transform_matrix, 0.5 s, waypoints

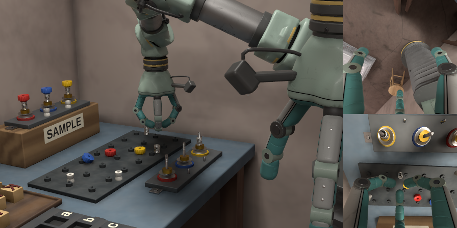R 136 -665 74, 0 0 -100, 100 -5 0, 20, tips 0 -18 132, 15 9 132, -16 9 132. L 445 86 258, 0 0 -100, 0 -100 0, 142, tips 0 82 147, 71 -41 147, -71 -41 147. Base. Camera 825 362 468, -56 -78 -28, -81 59 -2
right matrix: 0.051 0.999 -0.003 0.136 0.999 -0.051 0.002 -0.665 0.002 -0.003 -1.000 0.074; gripper: 0.020; thumb: 0.000 -0.018 0.132; index: 0.015 0.009 0.132; middle: -0.016 0.009 0.132
left matrix: 1.000 0.002 -0.003 0.445 0.002 -1.000 0.001 0.086 -0.003 -0.001 -1.000 0.258; gripper: 0.142; thumb: 0.000 0.082 0.147; index: 0.071 -0.041 0.147; middle: -0.071 -0.041 0.147
base: 0.000 0.000 0.000

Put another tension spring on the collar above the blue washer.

right matrix: 0.050 0.999 0.000 0.139 0.999 -0.050 -0.002 -0.668 -0.002 0.000 -1.000 0.066; index: 0.016 0.009 0.132
left matrix: 1.000 0.002 -0.003 0.444 0.002 -1.000 -0.001 0.086 -0.003 0.001 -1.000 0.259
